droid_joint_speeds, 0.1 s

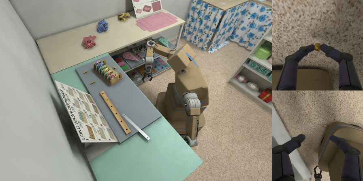R joints 119 38 -98 127 -84 1 -16, 384 -240 434, 0 0 -100, -97 -25 0, 57, tips 0 -37 146, 0 37 146. L joints 24 52 -70 85 -20 -34 -92, 190 378 72, 0 1 -100, 100 0 0, 11, tips 0 14 145, 0 -13 146. Torso joints 33. Base. Camera 567 839 1675, -3 -61 -80, -100 5 0

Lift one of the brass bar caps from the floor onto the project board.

[0.00, 0.00, 0.00, 0.00, 0.00, 0.00, 0.00, 0.54, 0.000, 0.000, 0.000, 0.000, 0.000, 0.000, -0.02, 0.26, 0.07, 0.49, -0.18, -0.19, 0.21, 1.00, 0.000, 0.000, 0.000, 0.000, 0.000, 0.000, 0.000, 0.000, 0.000, 0.00]
